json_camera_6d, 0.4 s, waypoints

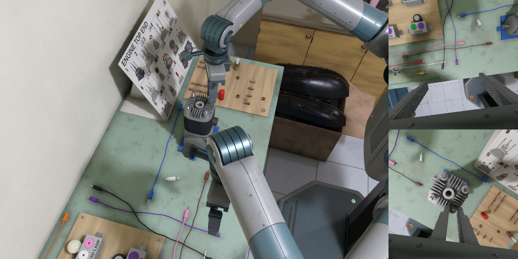R 56 -107 1159, -1 58 81, -11 -81 58, 20. L 64 184 879, 0 58 82, 28 -78 55, 128. Base. Camera 1924, 0 -58 -82
{"right": {"position": [0.056, -0.107, 1.159], "rotation": [-0.994, 0.080, -0.073, -0.107, -0.811, 0.575], "gripper": 0.020}, "left": {"position": [0.064, 0.184, 0.879], "rotation": [-0.960, -0.232, 0.158, 0.280, -0.784, 0.553], "gripper": 0.128}, "base": [0.000, 0.000, 0.000]}

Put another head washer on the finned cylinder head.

{"right": {"position": [0.081, -0.128, 1.150], "rotation": [-0.994, 0.081, -0.073, -0.108, -0.812, 0.573], "gripper": 0.020}, "left": {"position": [0.064, 0.184, 0.879], "rotation": [-0.960, -0.231, 0.158, 0.280, -0.784, 0.553], "gripper": 0.128}, "base": [0.000, 0.000, 0.000]}
